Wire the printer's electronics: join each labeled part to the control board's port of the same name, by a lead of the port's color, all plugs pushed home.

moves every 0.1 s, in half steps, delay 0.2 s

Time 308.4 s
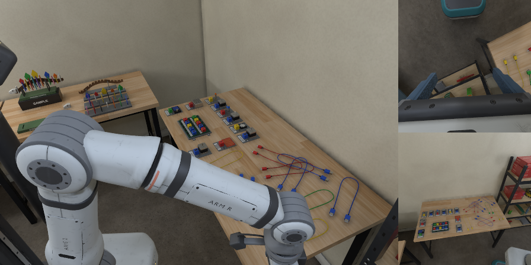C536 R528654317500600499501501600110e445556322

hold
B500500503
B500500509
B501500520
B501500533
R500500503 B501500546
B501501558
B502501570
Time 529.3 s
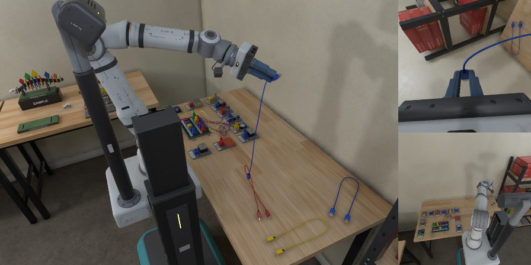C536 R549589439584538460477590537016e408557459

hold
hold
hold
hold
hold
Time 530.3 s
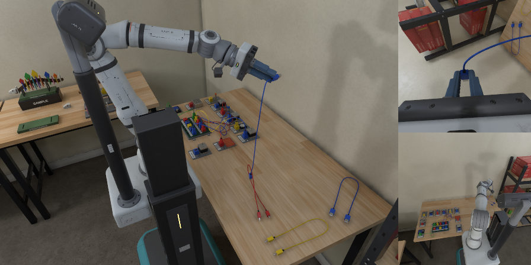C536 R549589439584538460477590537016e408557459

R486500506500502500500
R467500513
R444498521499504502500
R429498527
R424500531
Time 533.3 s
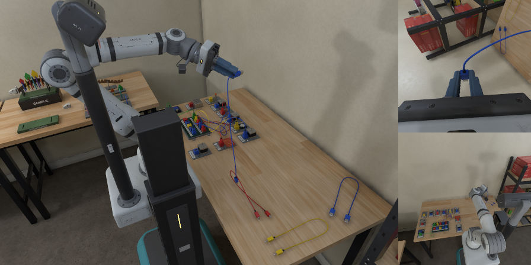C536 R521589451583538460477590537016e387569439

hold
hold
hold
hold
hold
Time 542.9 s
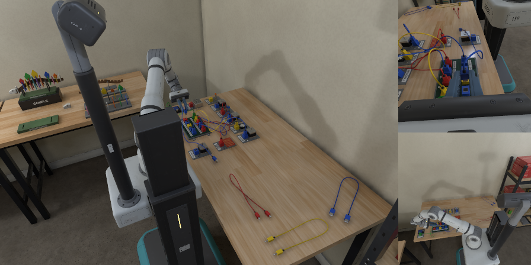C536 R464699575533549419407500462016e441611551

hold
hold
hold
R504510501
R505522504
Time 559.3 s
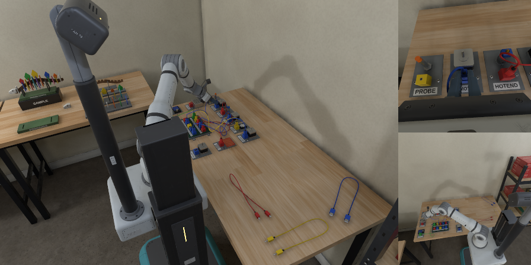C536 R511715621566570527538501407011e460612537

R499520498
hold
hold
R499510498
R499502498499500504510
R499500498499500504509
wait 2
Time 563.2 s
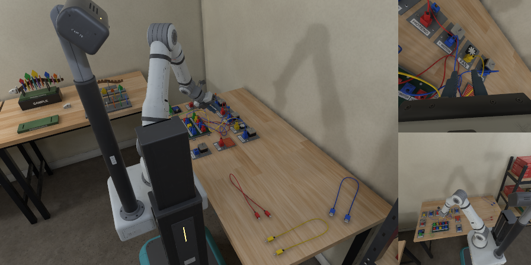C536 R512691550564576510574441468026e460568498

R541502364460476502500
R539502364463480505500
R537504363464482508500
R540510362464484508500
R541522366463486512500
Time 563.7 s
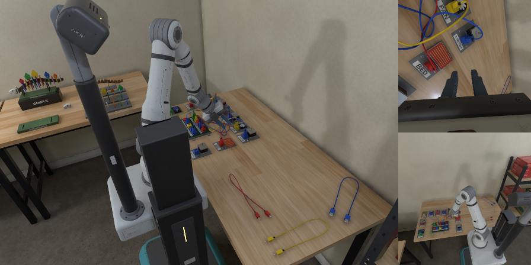C536 R522692515560580496580440505026e466562483

R544534369464490516500
R547536372468492517500
R550532371470492516500
R546520368474494515500
R543512367478496516500
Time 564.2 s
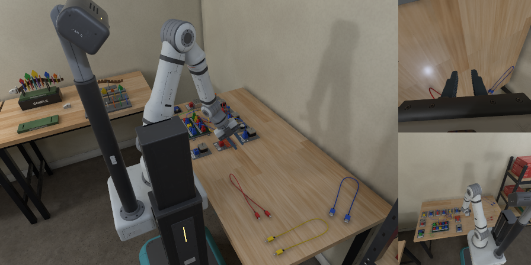C536 R532699484552583480584454528026e476563476

R537508363481496515500
R534508362481496515500
R528508360483496516500
R525506361485494516500
R529506363485494514500
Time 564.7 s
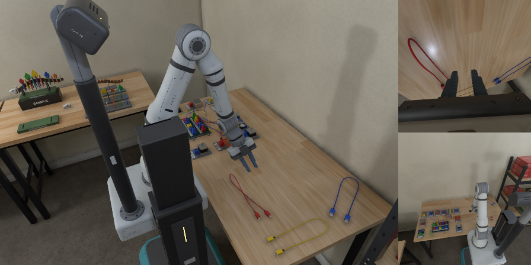C536 R542702446540585466588475540026e490564458

R536508367486492512500
R537508378486492510500
R533510393489490509500
R526522422491490510500
R518536447492488512500
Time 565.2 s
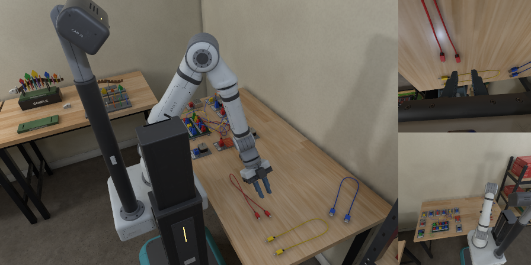C536 R549704413532585459587490549026e497568441

R510542474494490513500
R505538491497492510500
R500522500499494504500
hold
R500500500500500500500
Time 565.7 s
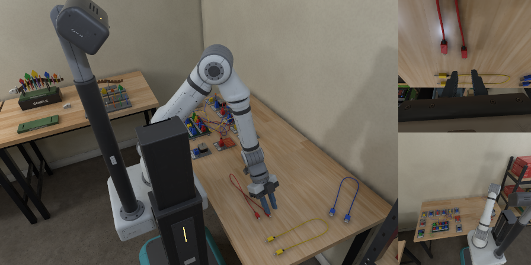C536 R551713406528586458583500556026e506574436

hold
hold
R492508512487502496500
R484518524474506488500
R487530529468506482500
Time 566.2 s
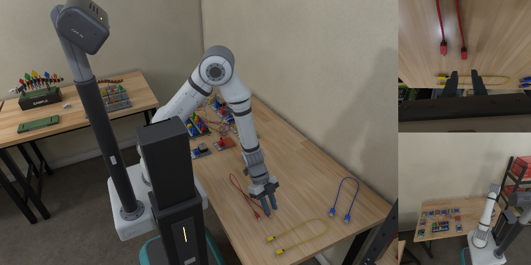C536 R551714407529585456583501556026e507575437

R492534519471504479500
R498532508484500485500
R499524502494500492500
R501512498
hold
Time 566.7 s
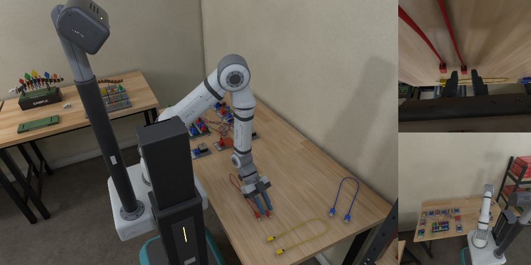C536 R549721411538571440585500553026e520587446

hold
R498500499500500500474
hold
hold
hold
hold
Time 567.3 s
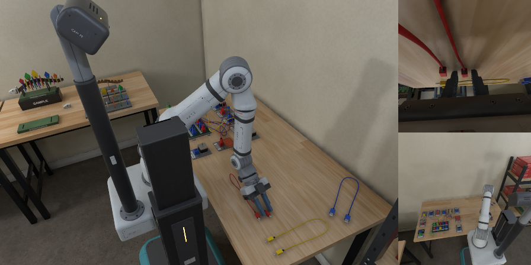C536 R549722411538570440585500553021e520588446

hold
hold
hold
R502480501
R502458501501502498500
R501434502503506489500
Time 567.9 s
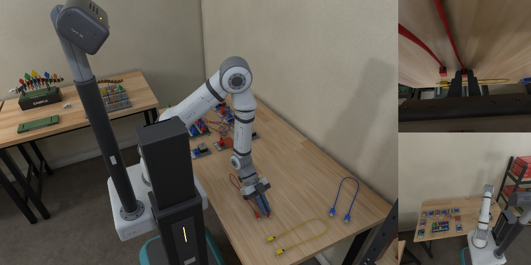C536 R549722411538570440585500553011e519587446

R502414507506508479500
R507392517507508471500
R513376527509508465500
R521368534512508460500
R527366535515508457500
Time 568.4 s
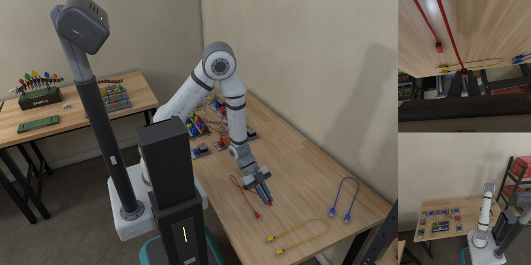C536 R550700413546566441586484548011e499569448

R529366536516508455500
R524366537518506455500
R518364537518504455500
R512364537520504454500
R507364538522504454500
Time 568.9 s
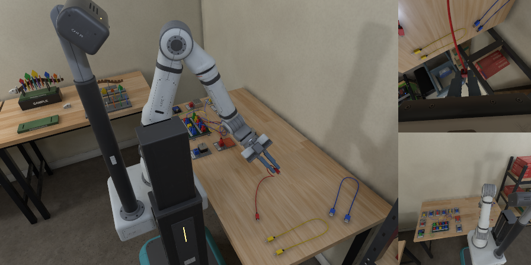C536 R556666422565553446575446537011e466555449

R503366539524502457500
R500378534522500461500
R500394527521500465500
R505412525517500472500
R506422521516500476500
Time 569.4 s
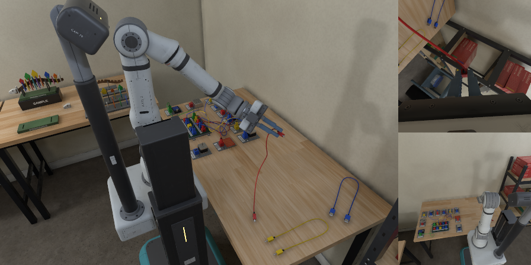C536 R557632432581535453549416522011e438553445

R507428519515498477500
R506428521515498477500
R506430521515498479500
R506430521515498479500
R506430521515498479500
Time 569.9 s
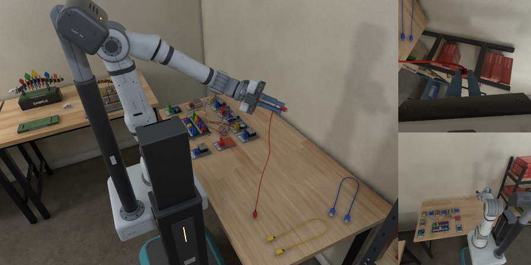C536 R559612437588523458529405509011e428554442

R509430526516498482500
R517442539517494484500
R525456556516490488500
R538478581517486493500
R550492603518484497500
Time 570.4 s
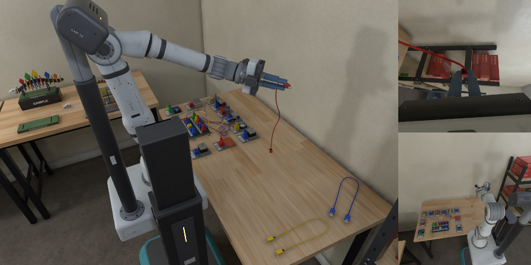C536 R562596445592515463514401496011e426554440

R560502619520484498500
R562502625521484498500
R562502627523484499500
R562502627523484499500
R562502627524486497500
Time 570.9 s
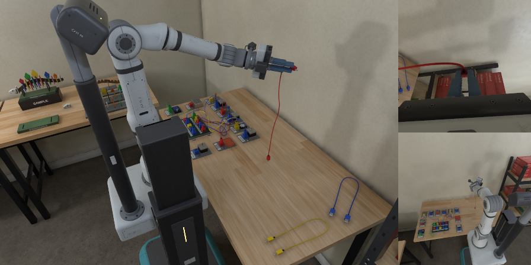C536 R575594472596517478513403480011e444552446

R562500627526488497500
R562500627526490497500
R562500627526490497500
R562500625526490495500
R556500624528492496500
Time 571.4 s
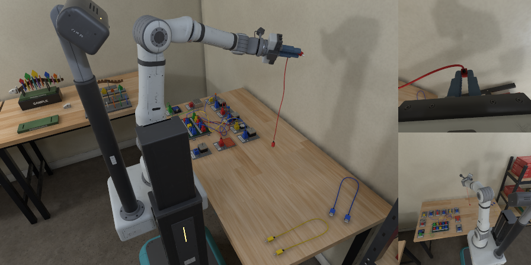C536 R591594505598519492514409460011e464556461

R539502619526492497500
R519504617523490499500
R489506618523486501500
R465508623522484503500
R451508627524484505500
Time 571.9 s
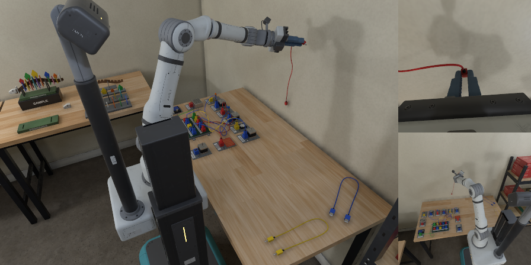C536 R601595536598518504516420442011e476563476

R448510630524484505500
R447512632525484506500
R447512632525484506500
R448510630525484506500
R448510629525484506500
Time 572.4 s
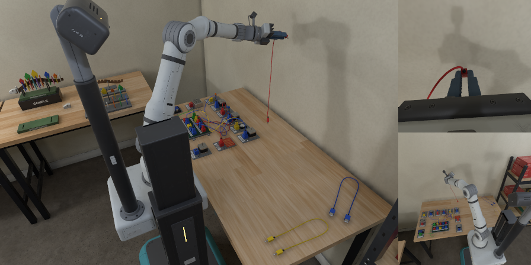C536 R589598570596519521528435429011e476568488

R451510621525486508500
R457512608521488506500
R464528583517492507500
R467552559510494509500
R471584535504496516500
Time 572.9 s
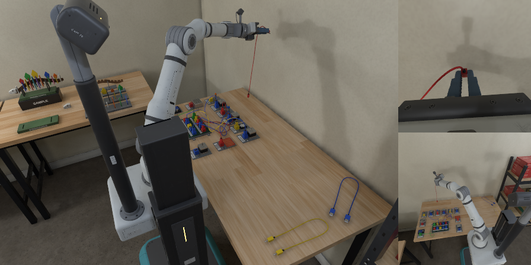C536 R577601601591519536540453422011e476576502

R467608519500498521500
R454610513498498520500
R433600515498496520500
R408586520500494521500
R394580524502492521500
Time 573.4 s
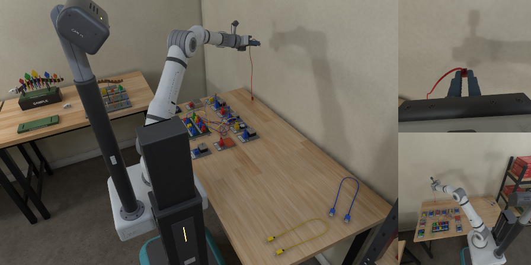C536 R567624608587531539549461422011e474579507

R387576526502492521500
R385578528500492521500
R385576528501492519500
R385578528501494519500
R385578528501494519500
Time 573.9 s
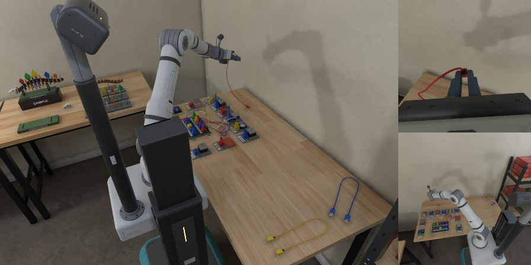C536 R539645615577546545560472425011e465579510

R385576528501494519500
R386576526501494519500
R386576526501494517500
R383576527503494518500
R383574527503494518500
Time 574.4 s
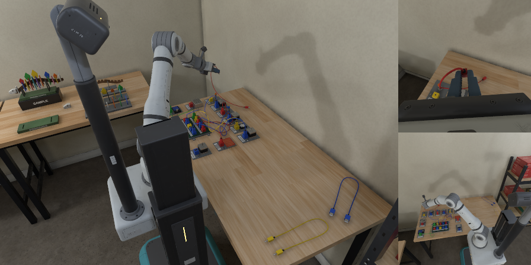C536 R509665622566557549567483428011e455583517

R386572526501496517500
R392574524502498515500
R406572522502498513500
R424568517500498513500
R453564509499502510500
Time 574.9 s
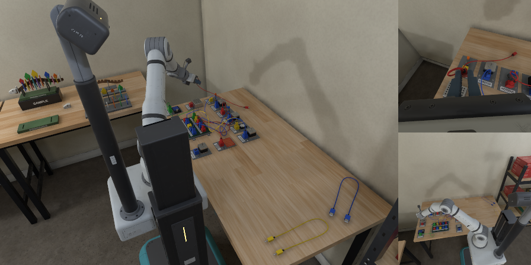C536 R480684629556564552571495430011e445591526

R478560504498504508500
R493550502
R500536500
R501518498499500502500
hold
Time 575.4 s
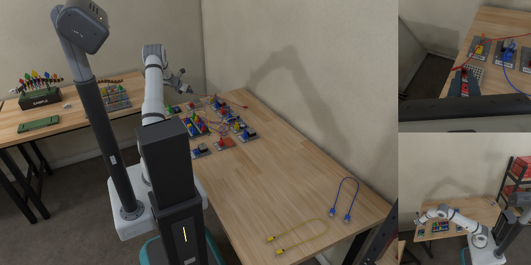C536 R472700631552568551570499429011e442600531

R500498500
hold
R498502499
R490510491
R481520486
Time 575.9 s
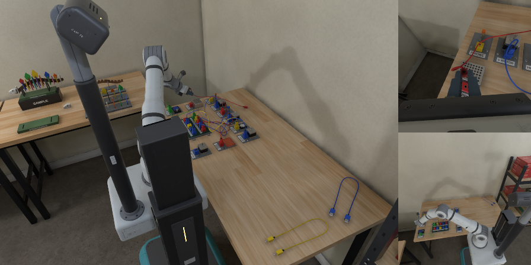C536 R472701631552569551570499429011e442600531

R483532487
R490540493500502500500
R497538497
R498530499
R500522500
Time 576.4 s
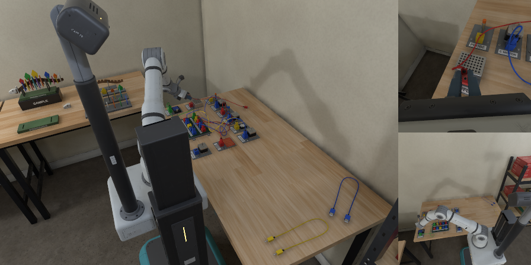C536 R468709629552569550570499428011e440603533

R500514500
R500512500
R501510498
R500508500
R500508500
